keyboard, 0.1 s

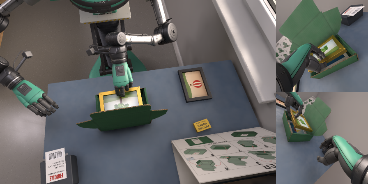R -348 654 228, 27 94 -20, 76 -34 -56, 29, tips 15 25 124, 21 69 125, 4 69 125, -12 70 121, -28 72 109. L -78 686 303, 2 99 -15, -17 15 97, 11, tips 15 -31 124, 24 -57 126, 7 -57 125, -10 -43 56, -22 -42 51. Base. Camera 1626, 0 92 40, 100 0 0

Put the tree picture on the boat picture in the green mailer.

R> x1 L> f12 s2 i3 x11
